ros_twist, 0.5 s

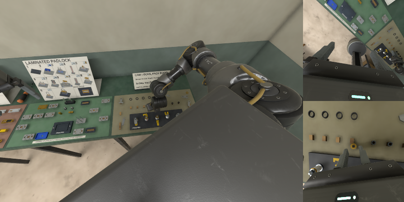R 421 -276 41, 39 -8 -92, -21 -98 0, 32. L 549 228 406, 0 0 -100, 0 -100 0, 110. Head -36 58. Camera 106 -41 745, 43 -31 -85, -58 -81 0

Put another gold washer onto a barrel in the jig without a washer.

right_twist: {linear: {x: 0.016, y: -0.005, z: -0.033}, angular: {x: 0.08, y: 0.17, z: -0.05}}
right_gripper: {position: 0.032}
left_twist: {linear: {x: 0.000, y: 0.000, z: 0.000}, angular: {x: 0.00, y: 0.00, z: 0.00}}
left_gripper: {position: 0.110}
head: {pan: 0.00, tilt: 0.00}
